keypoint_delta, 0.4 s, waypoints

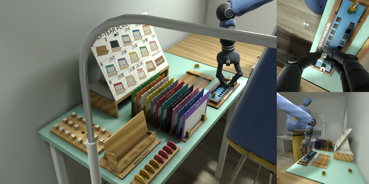R 462 799 1290, 17 98 -5, -93 18 32, 6, tips 0 -16 176, 15 12 177, -15 15 179. Base. Camera 856, 0 56 83, 100 0 0

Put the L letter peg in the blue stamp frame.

R500500500508498497492501503t500496501i500505500m500505500 B500500500
